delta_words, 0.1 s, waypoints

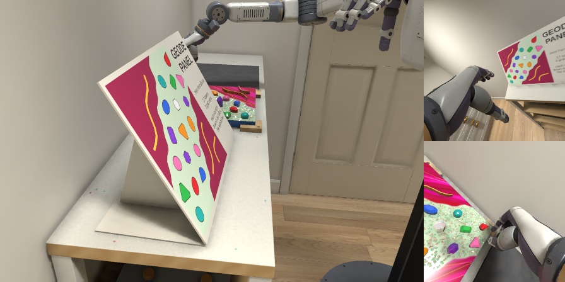R -88 333 1190, -3 100 -1, -99 -3 -11, 4, tips 15 33 124, 15 60 126, 6 44 74, -10 40 66, -21 39 59. L 249 95 584, -32 94 -13, 86 35 37, 96, tips 15 12 123, 21 -106 124, 4 -106 125, -13 -107 122, -28 -104 102. Base. Camera 1257, 1 45 89, 100 -2 0

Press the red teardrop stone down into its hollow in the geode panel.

R left 5 down 12 away 2 tipaway 0 open 1t500500500i500500500m500500500r500500500l500500499 L right 1 B500500500
